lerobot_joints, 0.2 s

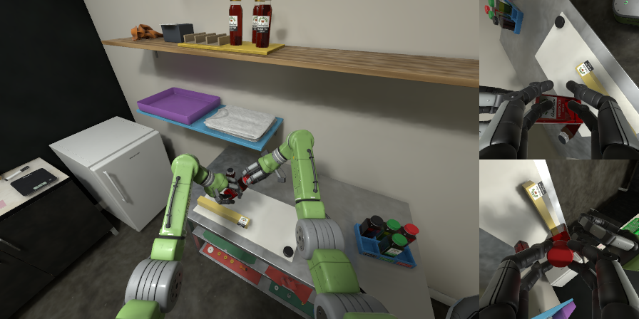R joints 3 25 45 45 97 -139 -56, 628 -60 291, 4 65 -76, -57 64 52, 21, tips 19 -17 146, 18 20 146, -18 21 146, -18 -18 146. L joints -5 -1 67 50 78 -123 -14, 575 6 249, 15 -59 -79, -24 76 -61, 18, tips 19 18 147, 18 -16 146, -18 -17 146, -18 22 147. Torso joints 771. Base. Camera 121 -3 827, 76 -2 -65, -3 -100 0
{"right_j1.pos": 2.7, "right_j2.pos": 25.4, "right_j3.pos": 45.1, "right_j4.pos": 45.4, "right_j5.pos": 96.9, "right_j6.pos": -139.3, "right_j7.pos": -56.2, "right_grip.pos": 16, "right_thumb_x.pos": 18.9, "right_thumb_y.pos": -16.6, "right_thumb_z.pos": 145.5, "right_index_x.pos": 18.4, "right_index_y.pos": 20.2, "right_index_z.pos": 146.2, "right_middle_x.pos": -18.4, "right_middle_y.pos": 20.9, "right_middle_z.pos": 145.8, "right_ring_x.pos": -18.4, "right_ring_y.pos": -18.0, "right_ring_z.pos": 146.0, "left_j1.pos": -5.4, "left_j2.pos": -1.3, "left_j3.pos": 66.8, "left_j4.pos": 50.0, "left_j5.pos": 78.0, "left_j6.pos": -122.7, "left_j7.pos": -14.3, "left_grip.pos": 15, "left_thumb_x.pos": 18.6, "left_thumb_y.pos": 18.0, "left_thumb_z.pos": 146.6, "left_index_x.pos": 18.4, "left_index_y.pos": -16.5, "left_index_z.pos": 146.5, "left_middle_x.pos": -18.4, "left_middle_y.pos": -17.4, "left_middle_z.pos": 146.4, "left_ring_x.pos": -18.4, "left_ring_y.pos": 22.4, "left_ring_z.pos": 146.9, "t1.pos": 771.1, "forward.pos": 0.0, "left.pos": 0.0, "turn_left.pos": 0.0}

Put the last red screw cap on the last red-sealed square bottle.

{"right_j1.pos": 2.9, "right_j2.pos": 25.5, "right_j3.pos": 44.9, "right_j4.pos": 45.4, "right_j5.pos": 97.4, "right_j6.pos": -139.3, "right_j7.pos": -57.1, "right_grip.pos": 5, "right_thumb_x.pos": 17.9, "right_thumb_y.pos": -0.8, "right_thumb_z.pos": 138.7, "right_index_x.pos": 20.4, "right_index_y.pos": -2.7, "right_index_z.pos": 136.4, "right_middle_x.pos": -16.4, "right_middle_y.pos": -3.0, "right_middle_z.pos": 134.9, "right_ring_x.pos": -16.4, "right_ring_y.pos": 2.3, "right_ring_z.pos": 138.5, "left_j1.pos": -4.3, "left_j2.pos": -4.4, "left_j3.pos": 69.5, "left_j4.pos": 52.1, "left_j5.pos": 80.6, "left_j6.pos": -125.6, "left_j7.pos": -15.8, "left_grip.pos": 41, "left_thumb_x.pos": 18.6, "left_thumb_y.pos": 35.4, "left_thumb_z.pos": 146.5, "left_index_x.pos": 18.4, "left_index_y.pos": -35.5, "left_index_z.pos": 146.5, "left_middle_x.pos": -18.4, "left_middle_y.pos": -46.1, "left_middle_z.pos": 144.7, "left_ring_x.pos": -18.4, "left_ring_y.pos": 35.5, "left_ring_z.pos": 146.9, "t1.pos": 771.1, "forward.pos": -0.1, "left.pos": 0.0, "turn_left.pos": 0.0}
